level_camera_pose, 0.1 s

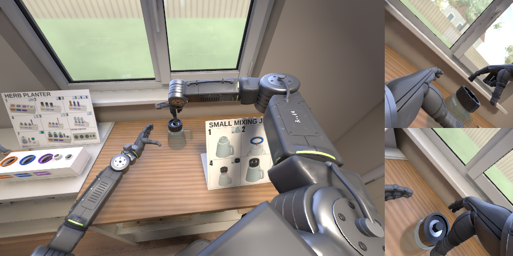R -86 385 495, 0 100 0, -28 0 96, 81, tips 13 -11 103, 20 89 104, 5 90 105, -9 34 56, -18 32 50. L -166 439 435, 89 6 45, 45 3 -89, 81, tips 13 31 89, 18 -110 89, 3 -111 91, -11 -111 88, -26 -105 70. Base. Head -29 43. Camera 1375, 0 68 73, 100 0 0
R479596374500600500472500596081t500500500i500500500m500500500r500500500l500500500 L459610359589506545545503411081t500500500i500500500m500500500r500500500l500500500 B500500500 E500500

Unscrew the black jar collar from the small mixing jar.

L464615366588507547547500412081i500500501m500500501 E501500
